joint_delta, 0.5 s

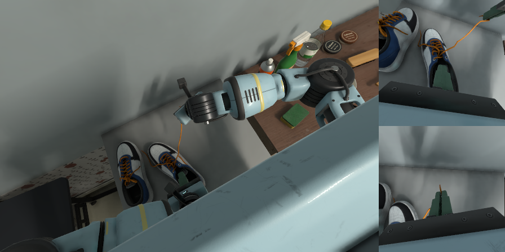R joints 105 36 -88 104 -126 75 65, 593 -138 131, 53 6 -84, 12 -99 1, 3. L joints 130 7 -122 134 -137 81 131, 398 15 114, 68 -12 -73, -15 -99 2, 0. Torso joints 438. Base. Camera 307 -37 744, 33 -11 -94, -59 -80 -11

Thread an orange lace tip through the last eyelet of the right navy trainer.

R510595500542608381239503 L500500500500500500500501 B500500500
